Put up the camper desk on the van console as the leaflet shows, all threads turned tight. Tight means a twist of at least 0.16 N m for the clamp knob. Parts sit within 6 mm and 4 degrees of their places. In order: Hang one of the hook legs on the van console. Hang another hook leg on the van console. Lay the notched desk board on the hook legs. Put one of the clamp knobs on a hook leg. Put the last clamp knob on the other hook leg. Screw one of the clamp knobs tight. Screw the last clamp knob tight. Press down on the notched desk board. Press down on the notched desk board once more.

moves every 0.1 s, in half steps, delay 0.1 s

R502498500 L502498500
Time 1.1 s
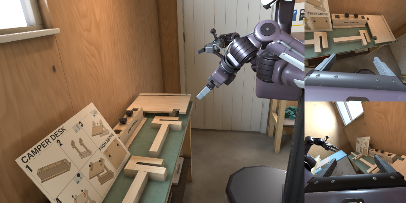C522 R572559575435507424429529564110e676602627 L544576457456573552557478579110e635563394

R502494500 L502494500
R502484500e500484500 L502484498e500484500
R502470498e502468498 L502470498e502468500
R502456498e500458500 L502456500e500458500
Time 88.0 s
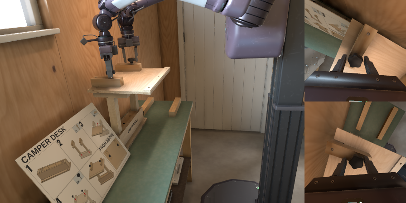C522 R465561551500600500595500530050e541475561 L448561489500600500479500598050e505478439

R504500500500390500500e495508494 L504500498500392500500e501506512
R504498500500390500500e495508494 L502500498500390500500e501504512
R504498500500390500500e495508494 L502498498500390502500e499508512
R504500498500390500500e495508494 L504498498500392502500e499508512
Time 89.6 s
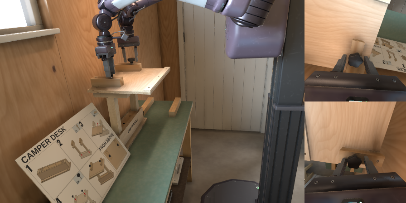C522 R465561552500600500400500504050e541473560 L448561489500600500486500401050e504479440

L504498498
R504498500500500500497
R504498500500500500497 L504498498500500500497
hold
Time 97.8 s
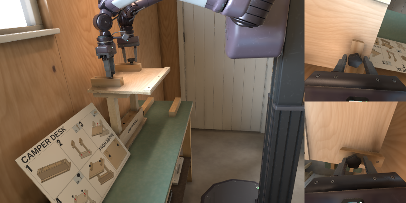C522 R465561551500600500400500501044e541473560 L449561489500600500486500401047e504479438

R504498500500500500497
L504500498500500500497
R502498500500500500497
L504498498500500500497
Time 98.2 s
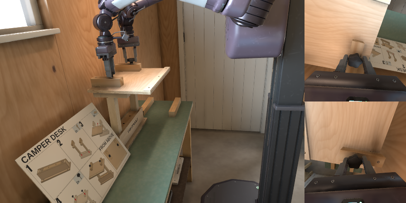C522 R465562552500600500400500501038e541473560 L449561489500600500486500401041e504479438

R504500498500500500497
L504498498500500500497
R504500498500500500497
L504500498500500500497
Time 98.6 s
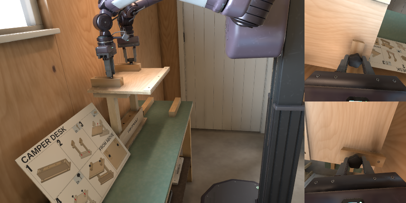C522 R465561551500600500400500501037e541473560 L449561489500600500486500401036e504479438

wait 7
R504500500500544502500 L504502498500542500500
R504500500500586502500 L504502498500582500500
R504500500500600500500 L504502500500596500500e508486519
R504500498500602500500 L504502500500598500500
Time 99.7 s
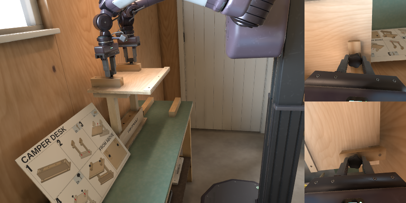C522 R466561552500600500409500541037e541475561 L449561489500600500450500414036e505477439

R504500498500602500500 L504502498500598500500
R504500498500602500500e490518495 L504502498500598498500e501504514
R504500498500602500500e495506492 L504502498500598498500e497510512
R502500496500602500500e495504490 L504502498500598500500e497510510
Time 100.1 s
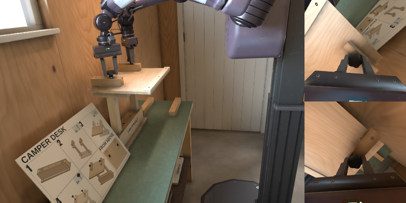C522 R466562551500600500465500593037e540479563 L449561489500600500405500470036e506474440

R502500496500600500500 L504502498500598500500e497510510
R504500496500602500500e493508491 L506502501500598498500e497510512
R504500498500602500500e495502490 L506502501500598498500
R504500498502600500500e495506490 L506502501500598498500e499508510
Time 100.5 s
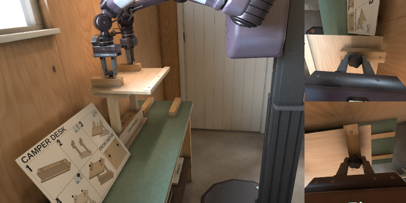C522 R466562551500600500540500592037e539479563 L448561489500600500409500542036e506474440

R504500498502602500500e493508489 L506502499500598498500e497514508
R502500498500604500500e495504488 L506502499500598498500
R504500498500602500500 L506502499500598500500e499506510
R504500498500600500500e491512489 L506502499500598500500e495512508
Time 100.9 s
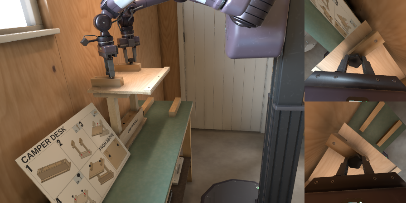C522 R465562551500600500593500537037e540479563 L448562489499600500461500592036e507473440

R502500500500602500500e493506485 L506502499500598498500e495514508
R504500500500602500500e489504483 L506502499500598498500
R504500500500602500500e491508485 L506502497500596498500e499506510
R504500500500604500500e491508487 L506500497500598498500e495512508
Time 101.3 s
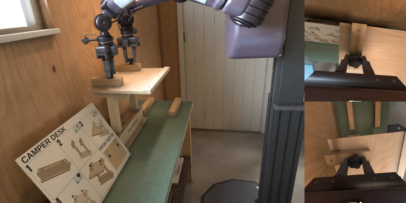C522 R465562551500600500592500462037e539479563 L448562489500600500533500594036e507474441

R504500500500604500500e491510487 L506500497500598498500e495510508
R504500498500602500500e491510487 L506500497500598500500e499506508
R504500500500602500500e493510487 L506500497500598500500e497510508
R504500500500596500500e493506487 L506500497500592498500e497512508
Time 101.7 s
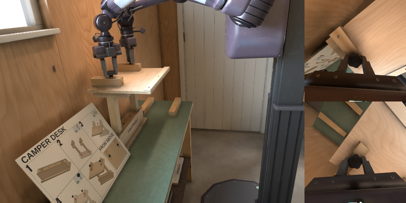C522 R465562551500600500538500408037e539479563 L448562489499600500588501547036e507474440

R504500500500574500500 L506500497500572498500
R504500500500550500500 L506500497500550498500e499506510
R502500500500536500500e495506490 L506500497500536498500
R502500500500530500500 L506500497500530498500e497510508
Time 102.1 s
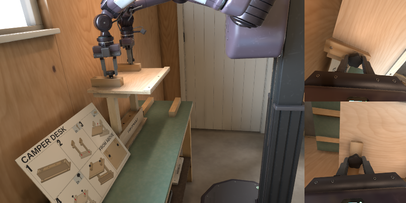C522 R465562551500600500490500401037e539480563 L448562489499600500600501501036e506474440

R502500500500524500500e495502488 L506500497500526500500
R504500500500520500500 L506500497500522498500
R504500500500518500500 L506500497500518498500
R504500500500516500500 L506500499500516500500
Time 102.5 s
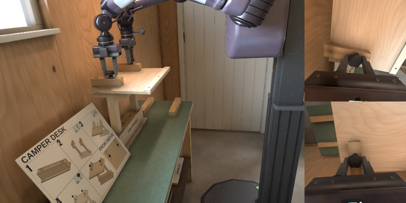C522 R465562551500600501474501404038e539479562 L448562489500600500599500484037e506474440

R504500498500510502500
L506500499
L506500499500504498500
hold
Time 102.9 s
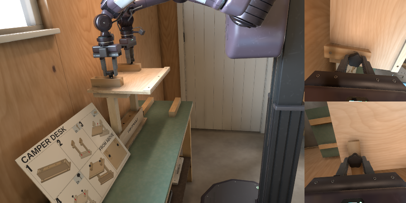C522 R465562551500600501469501405038e539479563 L448562489499600500598501480037e507473440

hold
R506500499498502500518 L506500499500502498519
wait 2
R504498498500502500500
L504500498500502500500
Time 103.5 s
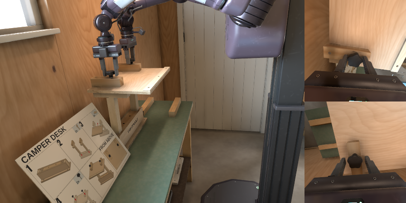C522 R465562551500600500468500405056e539479563 L449562489500600500598500479051e507474440

hold
R504496500 L502494498500500500514
R504476500 L504474498
R508454497e504474480 L506450499
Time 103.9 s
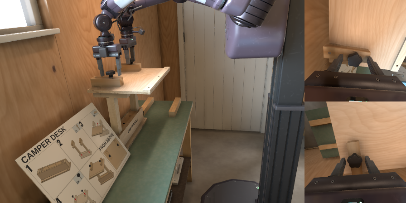C522 R465561551500600500468500405056e539479562 L449561489500600500598500479070e507473440

R524448482498492502500e516460497 L514432495
R543460464498484504460 L527428490
R561486445497480506460 L547438488
R574510432495478508460 L560454483
